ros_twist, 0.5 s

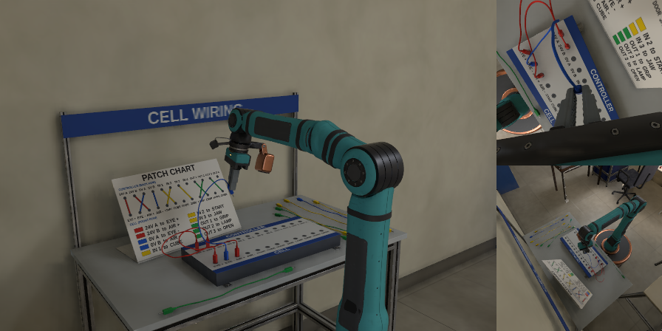R 597 25 248, 10 17 -98, 96 -26 5, 11. Camera -680 878 694, 79 -57 -24, -59 -81 -2

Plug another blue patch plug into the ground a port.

twist: {linear: {x: 0.006, y: 0.056, z: -0.194}, angular: {x: 0.48, y: -0.10, z: -0.21}}
gripper: {position: 0.000}
